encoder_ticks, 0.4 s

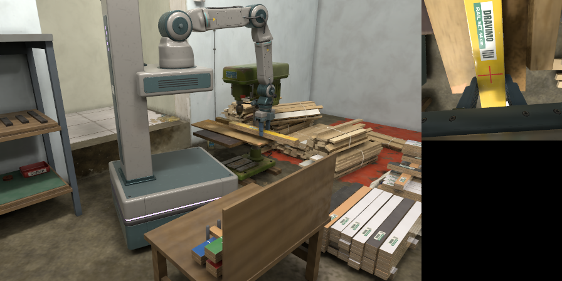R joints -2 78 1 93 -10 8 -95, 529 25 337, 0 0 -100, 95 30 0, 40. Torso joints 311. Base. Camera -356 -1255 831, 39 86 -33, 91 -41 -1
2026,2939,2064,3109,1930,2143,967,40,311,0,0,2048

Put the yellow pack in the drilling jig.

1988,2975,2068,3044,1941,2173,992,0,311,0,0,2048
